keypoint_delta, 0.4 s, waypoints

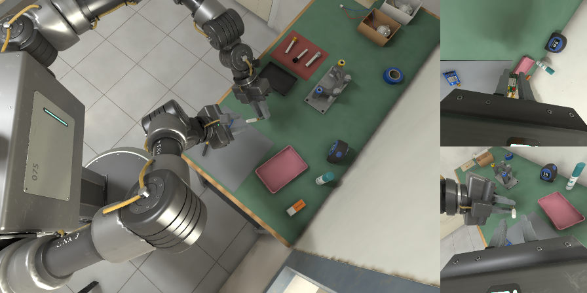R 62 757 300, 74 57 36, 41 4 -91, 30. L 139 816 352, 45 74 -50, 67 -65 -36, 19. Camera 908, 0 96 29, 100 0 0

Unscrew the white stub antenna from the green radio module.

R528516513504503487494501509 L500500499487513508512488495
